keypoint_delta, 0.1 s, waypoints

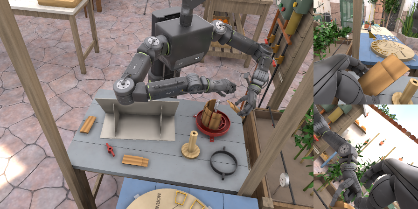R 354 724 845, 60 80 8, 78 -60 18, 28, tips 12 19 104, 20 60 105, 5 60 105, -8 33 56, -18 33 50. L 424 826 836, -71 69 -17, -20 4 98, 42, tips 13 -12 104, 20 -67 105, 6 -67 105, -9 -36 47, -19 -35 43. Base. Camera 1837, 2 69 72, 100 -3 0

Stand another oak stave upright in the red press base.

R500500500502498500495504498t501501500i500500500m500500500r500500500l500500500 L508495518488482483483483511t501480497i498510499m500510498r500500500l500500500 B500500500
